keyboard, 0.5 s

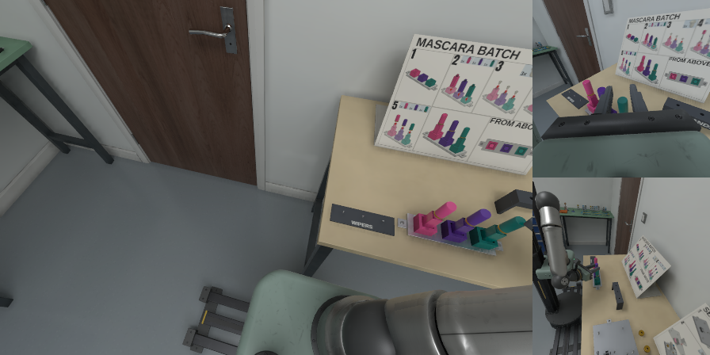R 523 449 185, -41 17 90, 91 0 42, 30. Base. Camera 1458, 0 85 53, 100 0 0

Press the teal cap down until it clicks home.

> d19 r32 s44 z30
